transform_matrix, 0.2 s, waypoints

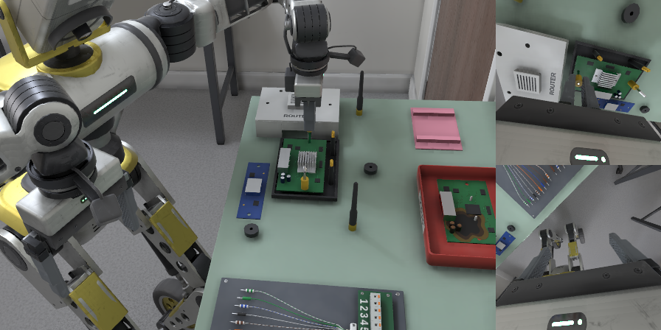R 301 -221 213, 0 0 -100, 0 -100 0, 110. L 305 301 69, 0 -1 -100, 44 -90 1, 13. Base. Camera 733 -459 725, -46 60 -66, 82 56 -7
right matrix: 1.000 -0.001 0.000 0.301 -0.001 -1.000 0.001 -0.221 0.000 -0.001 -1.000 0.213; gripper: 0.110
left matrix: 0.900 0.436 0.005 0.305 0.436 -0.900 -0.006 0.301 0.002 0.008 -1.000 0.069; gripper: 0.013
base: 0.000 0.000 0.000

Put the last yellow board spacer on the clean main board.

left matrix: 0.900 0.436 0.006 0.305 0.436 -0.900 -0.006 0.301 0.003 0.008 -1.000 0.064; gripper: 0.008
